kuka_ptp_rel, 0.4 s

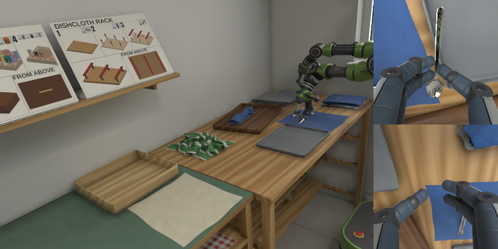R joints -6 11 81 -5 -53 -173, 594 -178 129, -2 -1 -100, -100 0 2, 20, tips 0 -19 146, 12 18 146, -12 18 146. L joints -21 -2 87 -39 -83 -83, 455 152 72, 6 -4 -100, 33 94 -2, 2, tips 0 10 145, 12 -9 147, -12 -8 147. Torso joints 804. Base. Camera -188 1542 635, 70 -63 -35, -70 -71 -12

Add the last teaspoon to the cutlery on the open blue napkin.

R: GRIP(20.4)
L: PTP_REL {A1 -2.98, A2 1.26, A3 -1.09, A4 0.63, A5 6.81, A6 -9.14}
L: GRIP(0.0)
